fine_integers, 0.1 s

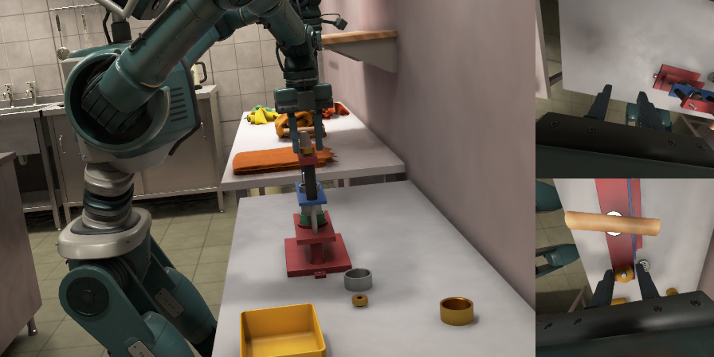R 384 -75 266, 0 0 -100, 99 10 0, 36. L 436 292 366, 0 0 -100, 0 -100 0, 42. Base. Camera 320 -1334 496, -2 97 -22, 99 -1 -11
38430,-7507,26572,-21046,-23324,61,3596,43562,29203,36613,31403,-4,-10,4228,0,0,0

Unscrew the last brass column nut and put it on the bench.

38385,-7599,26581,-21060,-23314,56,0,43549,29208,36630,31408,11,0,4228,-7,-17,0
